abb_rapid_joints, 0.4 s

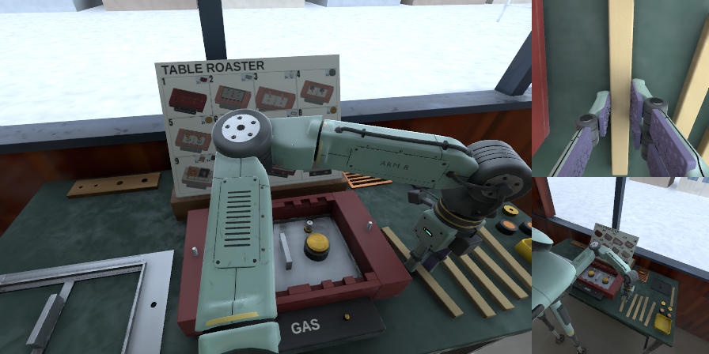R joints 0 106 83 115 -107 -89 56, 439 -374 21, 0 0 -100, 14 -99 0, 20. Torso joints 540. Base. Camera 239 -14 478, 75 -13 -65, -17 -99 0
MoveAbsJ [0.2,105.8,83.1,115.4,-107.4,-89.2,55.6], vmax, fine, tool0;
g_MoveTo 19.5;
Set_torso [539.9];
Set_base [0.0,0.0,0.0];

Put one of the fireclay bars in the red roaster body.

MoveAbsJ [0.2,106.1,82.4,115.2,-107.9,-89.7,55.7], vmax, fine, tool0;
g_MoveTo 7.8;
